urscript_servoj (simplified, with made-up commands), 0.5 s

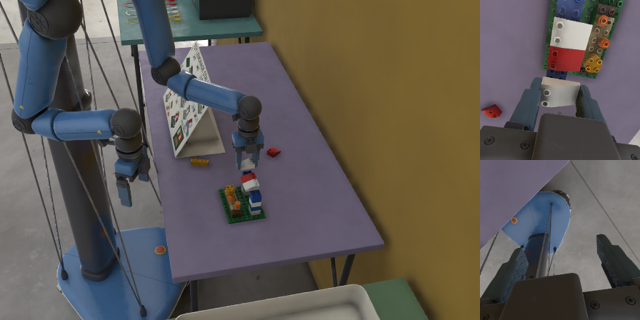R joints 6 -32 143 0 -111 -6, 229 -231 1024, 0 0 -100, 0 -100 0, 94. L joints -15 4 90 0 -93 -43, 450 119 897, 1 0 -100, -85 -53 -1, 47. Torso joints 833. Base. Camera 752 -1090 1969, -20 74 -65, 96 29 4
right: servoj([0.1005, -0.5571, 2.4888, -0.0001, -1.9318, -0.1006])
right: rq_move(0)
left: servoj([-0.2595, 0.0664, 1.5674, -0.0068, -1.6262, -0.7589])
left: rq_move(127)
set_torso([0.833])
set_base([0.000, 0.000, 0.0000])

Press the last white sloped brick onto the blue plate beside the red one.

right: servoj([0.0989, -0.5568, 2.4887, -0.0004, -1.9321, -0.0990])
left: servoj([-0.2638, 0.0673, 1.5441, -0.0066, -1.6035, -0.7542])
left: rq_move(154)
set_base([0.000, 0.000, 0.0002])
